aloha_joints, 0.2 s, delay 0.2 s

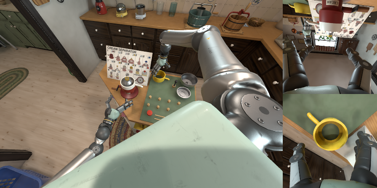R joints 91 44 -124 52 -63 20 10, 606 -504 114, 0 0 -100, -5 100 0, 126, tips 0 -80 142, 23 78 145, 0 78 144, -23 78 144. L joints 13 36 -73 109 30 -1 -65, 475 -51 169, 73 -68 0, 68 73 -1, 93, tips 0 56 145, 23 -99 132, 0 -54 146, -23 -99 133. Torso joints 827. Base. Head -29 57. Camera 116 -35 740, 47 -26 -84, -48 -88 0
[0.220, 0.622, -1.276, 1.904, 0.517, -0.013, -1.128, 0.73, 0.000, 0.056, 0.145, 0.023, -0.099, 0.132, 0.000, -0.054, 0.146, -0.023, -0.099, 0.133, 1.593, 0.771, -2.166, 0.912, -1.104, 0.351, 0.176, 1.00, 0.000, -0.080, 0.142, 0.023, 0.078, 0.145, 0.000, 0.078, 0.144, -0.023, 0.078, 0.144, 0.827, 0.000, 0.000, 0.000, -0.500, 1.001]

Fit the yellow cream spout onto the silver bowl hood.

[0.220, 0.622, -1.276, 1.903, 0.517, -0.013, -1.128, 0.73, 0.000, 0.056, 0.145, 0.023, -0.103, 0.129, 0.000, -0.055, 0.146, -0.023, -0.103, 0.129, 1.542, 0.750, -2.161, 0.872, -1.068, 0.356, 0.177, 1.00, 0.000, -0.080, 0.143, 0.023, 0.079, 0.144, 0.000, 0.078, 0.145, -0.023, 0.078, 0.144, 0.827, 0.000, 0.000, 0.000, -0.499, 1.001]
